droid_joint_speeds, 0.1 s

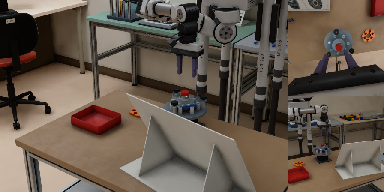R joints 53 107 -76 113 -68 96 -117, 661 50 1020, -1 1 -100, 0 -100 -1, 50. Torso joints 598. Base. Camera 2000 778 1591, -75 -52 -40, -56 83 -1

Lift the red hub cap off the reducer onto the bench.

[0.05, -0.04, -0.22, 0.09, -0.13, -0.21, -0.03, 0.55, 0.004, 0.000, 0.000, 0.00]
